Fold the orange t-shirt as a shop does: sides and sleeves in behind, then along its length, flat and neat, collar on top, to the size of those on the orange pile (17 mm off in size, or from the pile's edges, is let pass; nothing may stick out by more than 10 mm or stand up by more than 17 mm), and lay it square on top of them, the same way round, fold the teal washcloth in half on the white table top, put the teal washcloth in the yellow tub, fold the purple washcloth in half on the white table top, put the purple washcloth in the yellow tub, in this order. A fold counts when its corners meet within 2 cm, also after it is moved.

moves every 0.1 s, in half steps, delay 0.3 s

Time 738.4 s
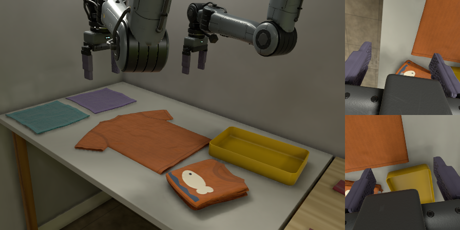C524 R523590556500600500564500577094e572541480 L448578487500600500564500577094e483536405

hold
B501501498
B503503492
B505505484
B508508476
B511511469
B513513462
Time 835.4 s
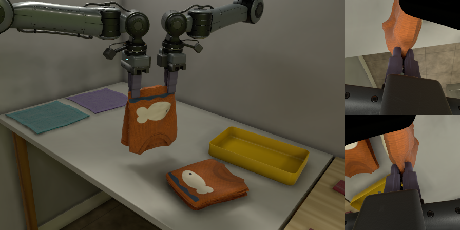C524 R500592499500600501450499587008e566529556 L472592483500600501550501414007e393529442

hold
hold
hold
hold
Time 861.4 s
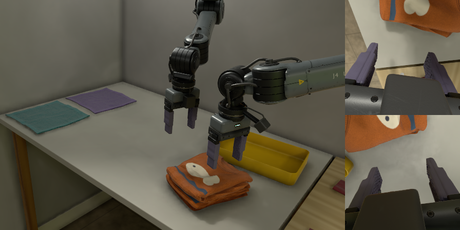C524 R510614475500600500415500448073e534532556 L538614429500600500585500552075e621534410

R500500500500500500500
hold
hold
hold
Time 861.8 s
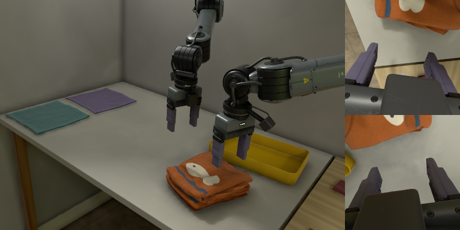C524 R511613476500600500415500447076e533531559 L540613430500600500585500553075e623533408

R504504505 L506504501500498500497
R508510511500500500492 L514510503
R517520520 L527520505
R523528525500500500484 L535528507
R531540532 L545540509500500500487
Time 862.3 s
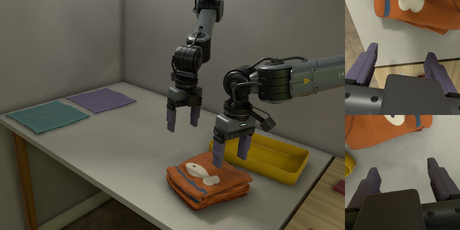C524 R512614477500600500415500447076e534530560 L542614430500600500585500553075e624533407

R534548535500500500489e519490512 L548548511500500500478
R530554533e520492506 L545554509
R527556527500500500494e517498497 L538558508500500500495
R520558519 L525560508
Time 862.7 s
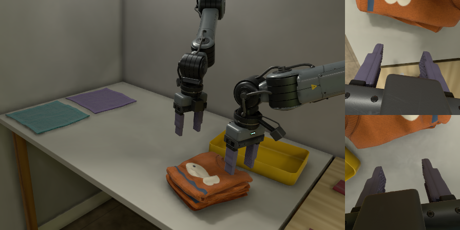C524 R518623484500600500415500447051e537528563 L551623432500600500585500553050e625530399

R514560512 L519560507
R510562507 L510562507
R508562502 L506564505
R505554503 L504558505
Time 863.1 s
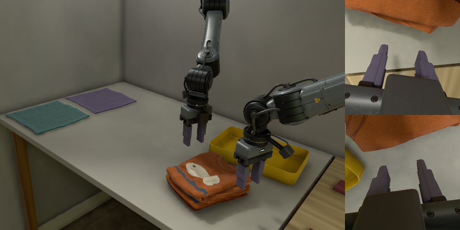C524 R523636489500600500415500447045e539529560 L557636434500600500585500553045e623531397

R504544500 L503548504
R503532499 L502532501
R501520498 L500518500
R502508496 L496508503
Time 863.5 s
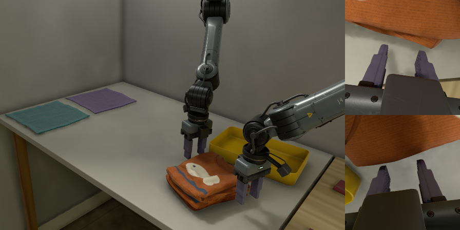C524 R524647489500600500415500447045e539531555 L558648435500600500585500553045e618533400

R505500496 L495502511
R506496492 L494496512
R506494492 L494492512
R505494491 L491490513
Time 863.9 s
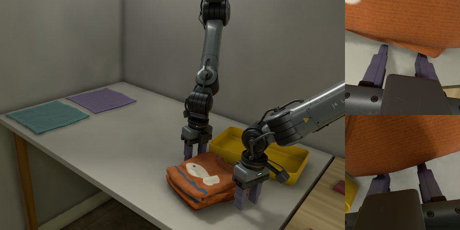C524 R525651488500600500415500447045e538533552 L558652435500600500585500553045e615535402

R505494491 L491488513
R505492489 L492486512
R507490490 L494486512
R506490492 L494488512
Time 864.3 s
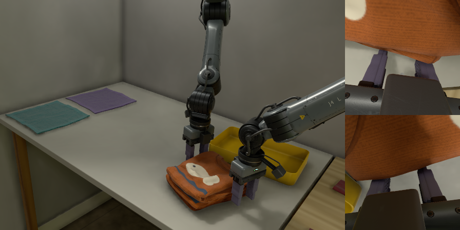C524 R526649486500600500415500447045e539533551 L556650438500600500585500553045e615535403

R505492494 L494492512
R504494493 L493492510
R504496493 L493492510
R503496495 L494496508
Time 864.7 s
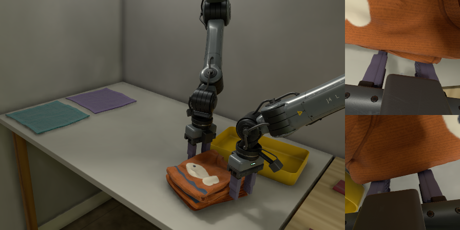C524 R527648485500600500415500447045e539533551 L555647441500600500585500553045e615535403

L495498504
hold
hold
hold
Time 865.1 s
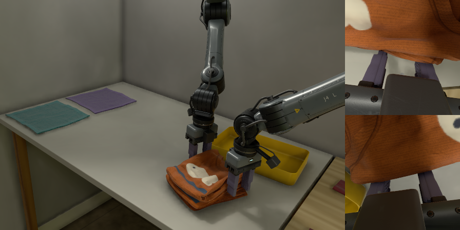C524 R528647483500600500415500447045e539533551 L553646443500600500585500553045e614536404

R498500504 L504500497
R496500507 L505502494
R492500512 L509502487
R487498516 L512500481
R484486519 L513490475
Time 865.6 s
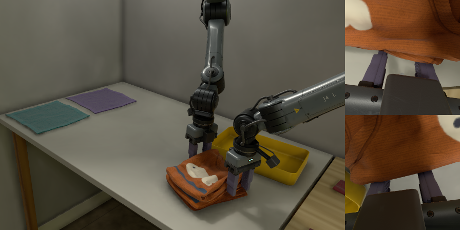C524 R528647484500600500415500447045e539533551 L553646442500600500585500553045e614536404

R484470519500500500508 L512478472499500502507
R487462512 L505466478
R495458504500500500517 L498460486498500499516
R496456498e506488519 L494458490
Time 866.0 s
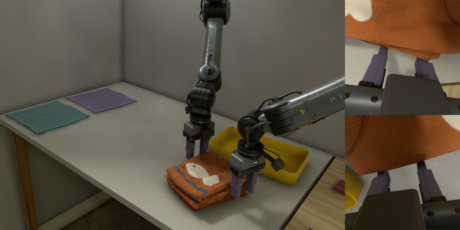C524 R525645487500600500415500447045e539532555 L556645438500600500585500553045e617534402

R496456498500500500526 L491456491500500500525
R496456495 L491456491
R492454494500500500509 L490454493500500500512
R490452493 L490452497
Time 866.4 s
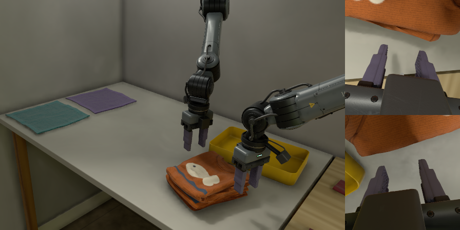C524 R524636488500600500415500447057e539529560 L556637435500600499585501553053e621531398

R494452490500500500508 L490452497500500500508
R492454489 L489452499
R490458488500500500505 L488454501500500500505
R489466490 L489462503
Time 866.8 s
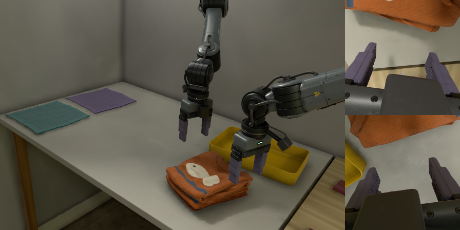C524 R522626487500600500415500447080e538527564 L554626433500600499585501553080e625529397

R493472492 L494472504
R496480494 L495480502
R497490496 L496488503
R498496499 L499494502
